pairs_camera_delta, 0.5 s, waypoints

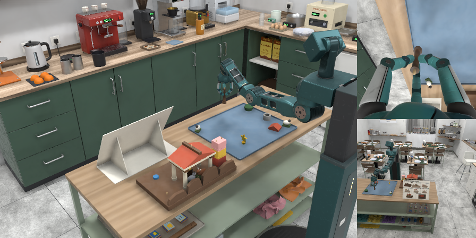R 287 -164 2191, 4 80 60, 0 60 -80, 10, tips 0 -14 152, 11 7 152, -11 6 152. Base. Camera 1111, -4 -87 -49

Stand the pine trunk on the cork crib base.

position x=-82 y=-75 z=-97 rotation rx=-0.6 ry=-7.5 rz=-4.2 grip=-10 thumb thumb_x=+0 thumb_y=+6 thumb_z=-3 index index_x=-11 index_y=-7 index_z=-7 middle middle_x=+11 middle_y=-6 middle_z=-6 | base forward=+0 left=+0 turn_left=+0.0
